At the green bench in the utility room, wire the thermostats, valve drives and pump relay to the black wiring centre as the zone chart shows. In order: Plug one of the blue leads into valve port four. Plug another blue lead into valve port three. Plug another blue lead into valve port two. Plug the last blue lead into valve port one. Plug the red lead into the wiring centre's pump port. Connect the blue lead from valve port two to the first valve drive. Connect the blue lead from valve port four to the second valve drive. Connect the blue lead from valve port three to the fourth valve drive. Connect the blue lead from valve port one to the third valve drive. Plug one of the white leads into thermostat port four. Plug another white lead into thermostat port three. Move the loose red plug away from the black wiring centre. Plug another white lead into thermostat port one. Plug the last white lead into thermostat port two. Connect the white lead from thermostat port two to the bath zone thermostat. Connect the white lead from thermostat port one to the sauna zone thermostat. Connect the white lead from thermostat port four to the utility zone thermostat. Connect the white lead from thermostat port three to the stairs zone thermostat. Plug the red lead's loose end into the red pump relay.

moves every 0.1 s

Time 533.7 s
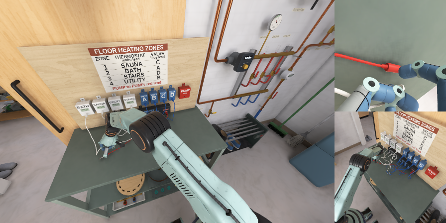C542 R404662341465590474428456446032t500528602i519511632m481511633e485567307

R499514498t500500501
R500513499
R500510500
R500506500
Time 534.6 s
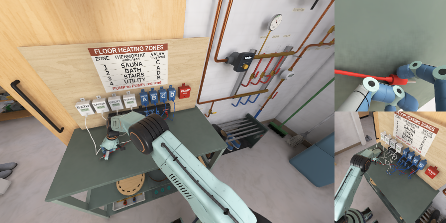C542 R404668341465590474428457446029t500528603i517510634m483510634e484570307

Ri490494496m510494496
Ri491494495m510494495
Ri491496496m509496496
Rt500500498
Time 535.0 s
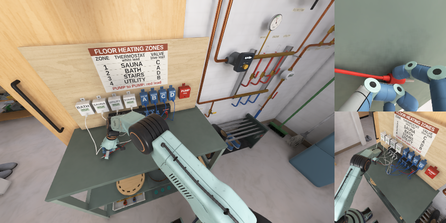C542 R404668341465590475428457446022t500528602i513505634m487505634e484570307

Rt500499497i491499496
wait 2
R500497500
R500491500
R500486500
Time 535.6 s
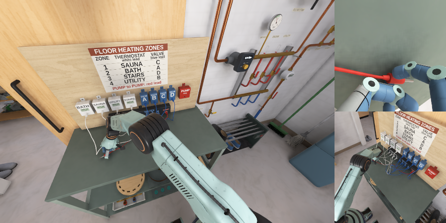C542 R404666341465590475428457446021t500527600i513505634m487505634e485569307

R500484500
R500485500
R500487500
hold
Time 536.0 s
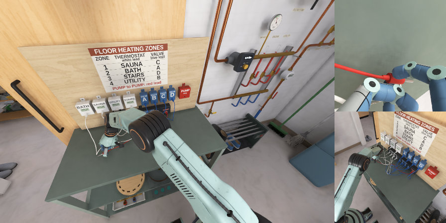C542 R404661341465590475428457446021t500527600i513505634m487505634e486565306

R500497500
R500500500499500500500
hold
hold
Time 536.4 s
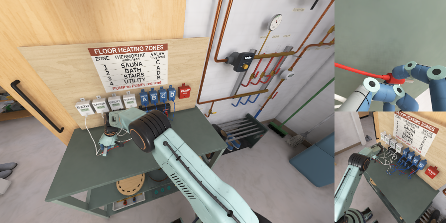C542 R404659341465590474428456446021t500527600i513505634m487505634e486565306

R509500499500503500500
R519499498500506500500
R531498496501509500500
R539498495501511499500
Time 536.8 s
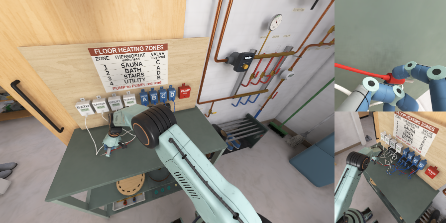C542 R412659340463590477424456452021t500527600i513505634m487504634e491557305

R543498494500512499500
R545499495500513499500
R544499495500513499500
R544498496500513499500
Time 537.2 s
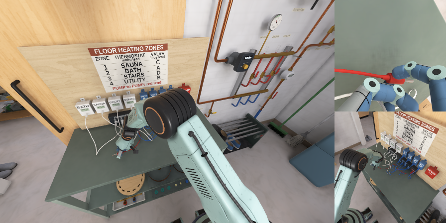C542 R431659338459590485416457468021t500527600i513505634m487504634e501542302

R544498498500513499500
R544498501500513499500
R543499504500512499500
R543499507499513499500
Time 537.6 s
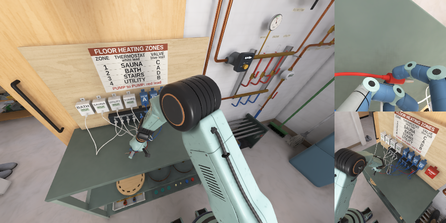C542 R450658338458590494411457485021t500527600i513505634m487504634e512534300

R542498509499513499500
R542497511500513499500
R542498512500512499500
R543498512500513499500
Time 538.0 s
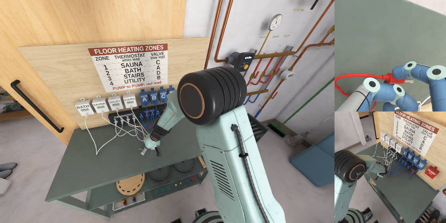C542 R469657343458591502410458503021t500527600i513505634m487504634e521529300

R542498512500513499500
R541498512500513499500
R540496515500513499500
R540494517500513499500
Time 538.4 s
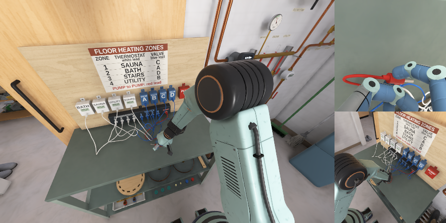C542 R485656348459591509411458518021t500527600i513505634m487504634e529525299

R538492518500513499500
R537491521500513498500
R534490523499513498500
R533488524500513499500
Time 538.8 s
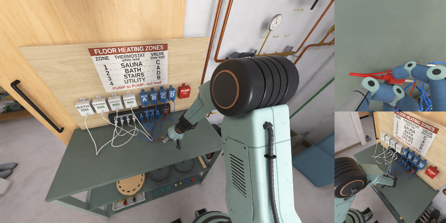C542 R503651358463591517417459538021t500527600i513505634m487504634e536523298

R533487525500513499500
R532487525500513499500
R532487526500513499500
R531487526500513499500
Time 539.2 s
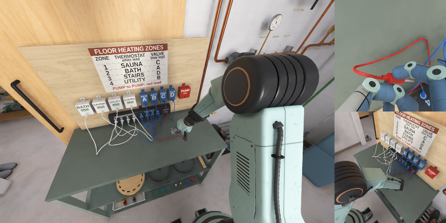C542 R518646369467592523425460553021t500527600i513505634m487504634e542523297

R529486528500514499500
R525485530500514500500
R521483534500514500500
R516482535499513499500
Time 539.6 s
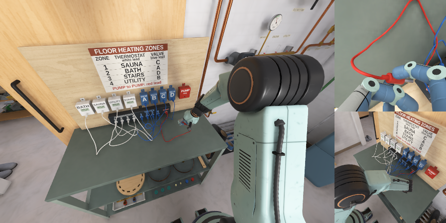C542 R529639382473592529438460568021t500527600i513505634m487504634e545524299

R511481536500513499500
R507480538500514499500
R505480539500514499500
R504479539500513499500
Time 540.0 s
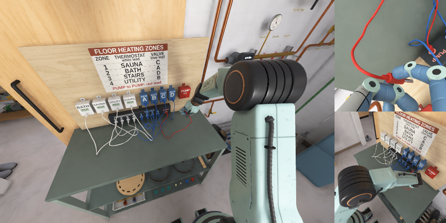C542 R533630398480592533453462579020t500527600i513505634m487504634e545527304

R504480538500513500500
R504481538500513500500
R504485537500512500500
R503491533501511500500
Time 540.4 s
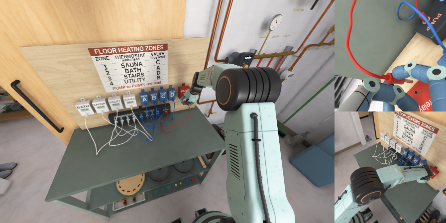C542 R536622415487593535468463587021t500527600i513505634m487504634e545534312

R501502523501507500500
R499512512
R499511504
hold
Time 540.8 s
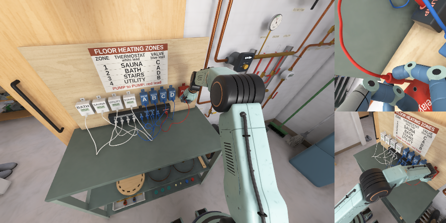C542 R536625421489593536474462589021t500527600i513505634m487504634e544539316

hold
hold
hold
hold
R502499503501500500500
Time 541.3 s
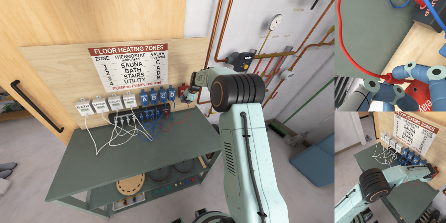C542 R536625421489592536474462589021t500527600i513505634m487504634e544539316

R505498505502499500500
R506497506502498500500
R505497506502498500500
R504498506502498501500
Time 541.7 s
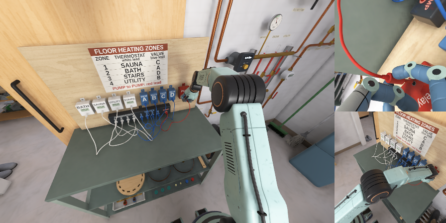C542 R538624424488591539472460587021t500527600i513505634m487504634e545540317

R502499506
R500500506
R498500506
R497500505
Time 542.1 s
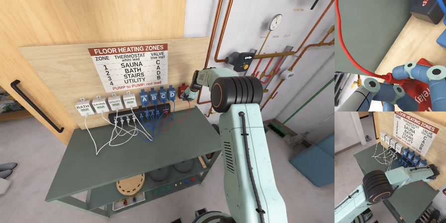C542 R538623427487591539471459586021t500527600i513505634m487504634e546542319

R497500504
R499501504
R500502504
R501500505
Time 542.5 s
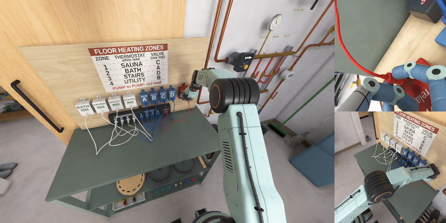C542 R537624428487591539471459586020t500527600i513504634m487503634e545543320

R500499506
R499498506
R497498506
R497500507
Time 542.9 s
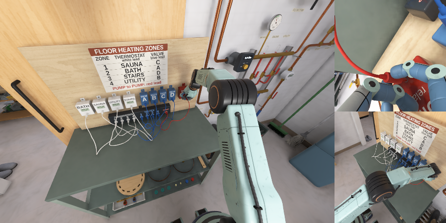C542 R537623430487591539471459586019t500527600i513502633m487501633e545545321

R497501507
R498501506
R499500506
hold
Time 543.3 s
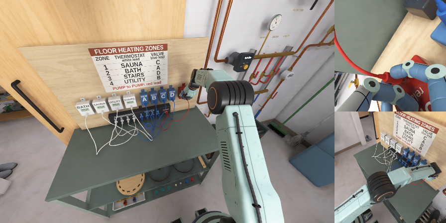C542 R537623431487591539471459586019t500527600i513501633m487500633e545547323

hold
R499500504
hold
Rt500501502i507504502m492505503
Ri509508504m490509505
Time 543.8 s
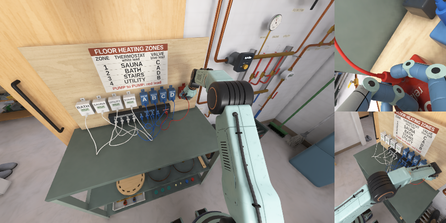C542 R536623432487591540471458586023t500528601i515502633m485502634e545547323

Ri510513507m490513507
Rt500500498i509511506m491511506
Ri500503504m500504504
Ri499499503m504502503
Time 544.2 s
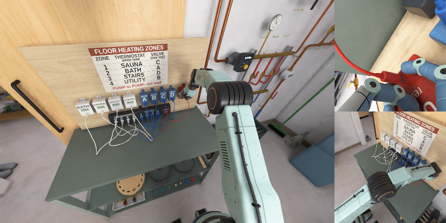C542 R536623432487591540471458586037t500528600i523513640m478510640e545547323

Ri498498503m509500502
Rt500500501i501499504m509501502
Ri501500502
Rt500500501m499503503
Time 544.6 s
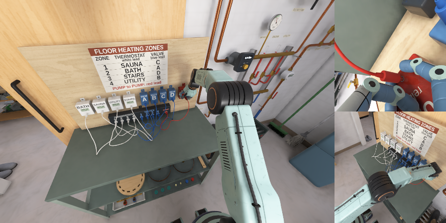C542 R536623432487591540471458586031t500528600i523511644m486509642e545547323

Rt500500502m490506505
Rm483506505
Rm484504503
Rm487502501
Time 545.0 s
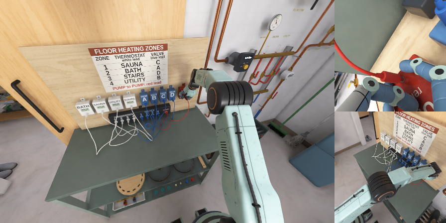C542 R536623432487591540471458586039t500528602i523511644m473510646e545547323

R502499497499500499500m492504498
R503498492498501499500m497506497
R503497489498502499500i500500501m506503498
R503496489498502499500i499501502m509500501
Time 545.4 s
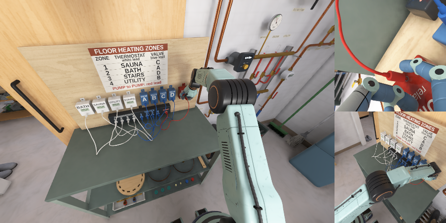C542 R537623429489592538472460587043t500528602i523511644m469515644e545545321

R503496489498502500500m508498502
R503497490498502500500i498501502m506497502
R502498494i499500501
hold
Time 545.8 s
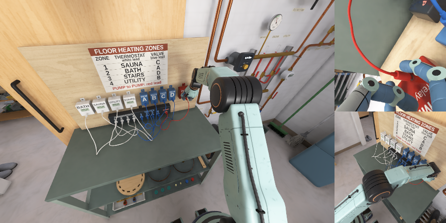C542 R538621425490593536474462589037t500528602i522513646m478512646e545541319

hold
hold
Ri493496501m507496501
Ri491495499m509495499
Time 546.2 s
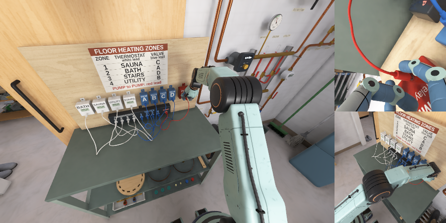C542 R538621425490593536474462589032t500528602i519511647m481511647e545542319

Ri490495499m510495499
Ri489494497m511494497
Ri489494496m511494496
Ri489494495m511494495
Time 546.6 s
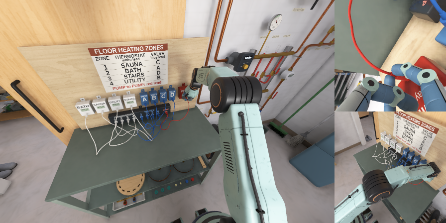C542 R538621425490593536474462589017t500528602i510504645m491504645e545541319

Ri488494494m512494494
Ri487495494m513495493
Ri487497494m512496494
Rt500500498
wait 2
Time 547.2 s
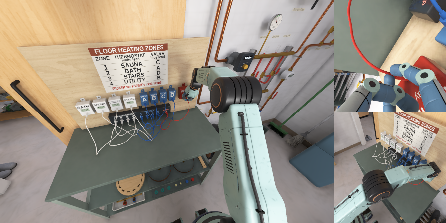C542 R538621425490593536474462589015t500528601i509503645m492503645e545542319

R501500500
R501499501
R501498502
R500497503
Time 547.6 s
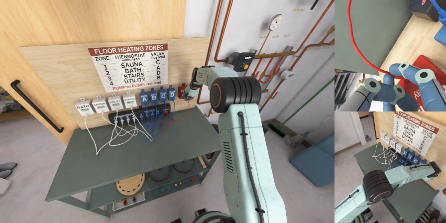C542 R539621426490593536474463589015t500528600i509502645m492502645e545542319

R498499505
R497501506
R497502506
R498503507
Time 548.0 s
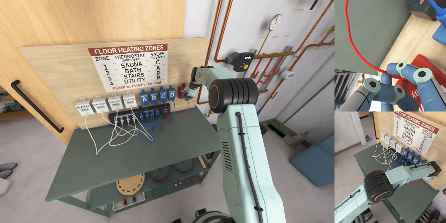C542 R538621427490593536474463589015t500528600i509497644m492497644e545544321

R499502509i488504496
R500502510m511504497
R500501510t500500501i489507497m510506497
R499500511t500500502i491508499m508508499
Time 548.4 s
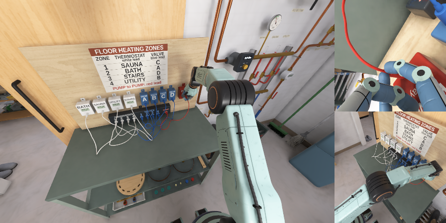C542 R538621429490593535474463589018t500528601i510492642m493493642e545546323

R497500512i491510500m507509500
R495499512
R494501512
R494502511
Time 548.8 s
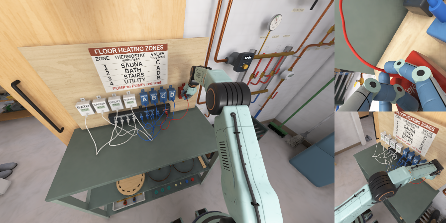C542 R537621432490593535474463589018t500528602i510492642m493493642e545548324

R496503510
R496504511
R498504511
hold
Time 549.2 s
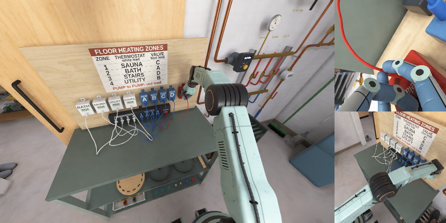C542 R537621433490593535474463589021t500528602i511489641m494490640e544550326

R498503509
R497502509
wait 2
R498502504
R500502500
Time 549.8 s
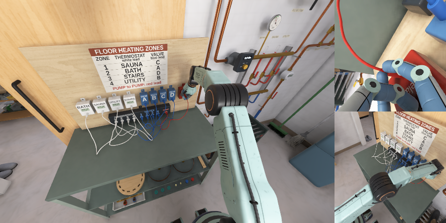C542 R537621433490593535474463589020t500528602i510490642m493490641e544550325

R501502498
R501502497
R501502495
R502501494
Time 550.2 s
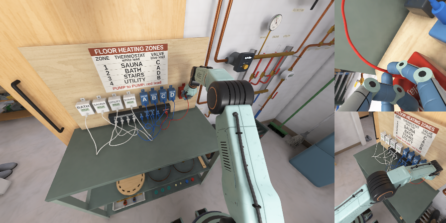C542 R538621429490593536474463589015t500528602i510499645m493499644e545546322

hold
Rm508502497
R500501500i490502496m508502497
Ri490503497m508503498
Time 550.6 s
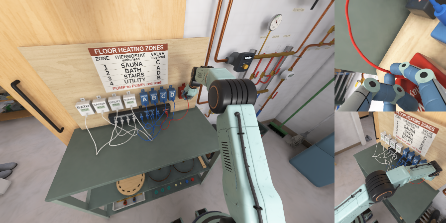C542 R538621428490593536474462589015t500528602i510502646m494503645e545545321

Rt500500498i507504500m493504500
hold
Ri508502499m492503499
Ri508502499m492503499
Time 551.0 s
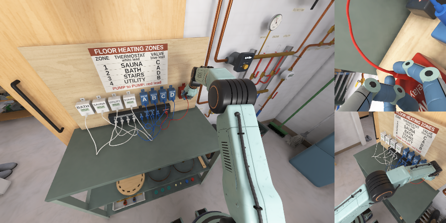C542 R538621428490593536474462589023t500528600i516505646m488506644e545545321

Ri508505499m492504500
Rt500500501i505506501m492505502
Ri502505501
Rt500500502i499503502m497503502
